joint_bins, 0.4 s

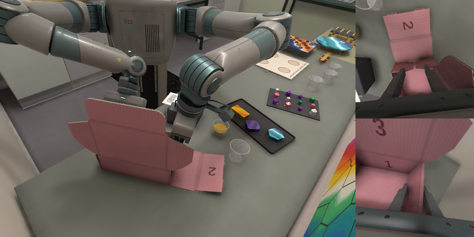R joints 108 14 -116 121 58 -91 126, 618 -74 37, 67 -24 -71, -28 -96 6, 42. L joints 104 27 -102 81 -68 81 -56, 678 114 81, -5 -17 -98, 96 -29 0, 57. Torso joints 559. Base. Camera 1047 75 550, -73 8 -68, 7 100 5

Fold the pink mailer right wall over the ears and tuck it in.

128 135 129 135 121 130 133 47 128 128 128 127 129 129 128 126 128 128 128 128
